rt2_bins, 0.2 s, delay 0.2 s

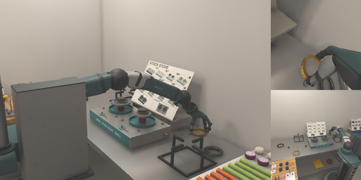R -118 -766 66, -1 -1 -100, -24 -97 1, 83, tips 15 -2 125, 21 97 127, 4 95 125. Base. Camera -1035 274 695, 79 -54 -29, -56 -83 1

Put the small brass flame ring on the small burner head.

0 140 147 156 129 129 131 74 128 128 128 128 128 128 128 128 128 128 128 128
